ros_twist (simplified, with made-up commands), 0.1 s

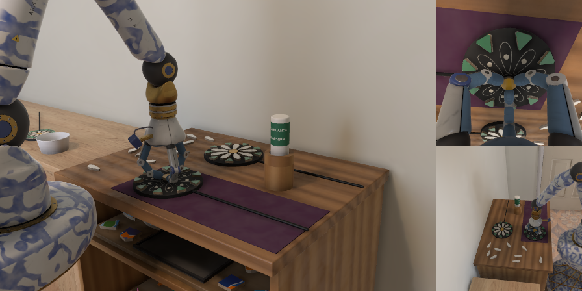R 386 -65 14, 0 0 -100, 43 90 0, 20, tips 0 -19 131, 15 9 131, -16 9 131. Base. Camera -233 -760 391, 72 62 -31, 65 -76 -3

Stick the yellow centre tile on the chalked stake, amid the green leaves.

twist: {linear: {x: 0.004, y: -0.003, z: -0.020}, angular: {x: 0.00, y: 0.00, z: 0.00}}
gripper: {position: 0.006}
thumb: {thumb_x: 0.000, thumb_y: 0.000, thumb_z: 0.000}
index: {index_x: 0.000, index_y: 0.000, index_z: 0.000}
middle: {middle_x: 0.000, middle_y: 0.000, middle_z: 0.000}
cmd_vel: {linear: {x: 0.000, y: 0.000}, angular: {z: 0.00}}
